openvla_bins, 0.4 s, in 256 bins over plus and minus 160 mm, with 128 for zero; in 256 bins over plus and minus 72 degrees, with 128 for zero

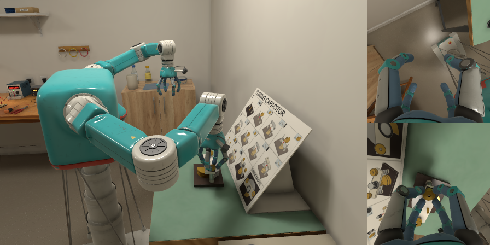R 95 142 809, 3 92 38, -89 -15 42, 25, tips 0 -19 122, 19 0 122, 0 19 122, -18 0 122. L -73 -158 1231, 4 92 38, 46 33 -83, 80, tips 0 46 123, 47 0 124, 0 -47 124, -47 0 124. Base. Camera 1376, -3 -92 -39

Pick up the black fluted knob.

98 87 164 127 98 116 91 128 122 129 136 128 129 128 135 129 121 128 129 128 128 128 128 128 128 162 128 128 128 128 128 128 128 128 128 128 128 128 128 128 128
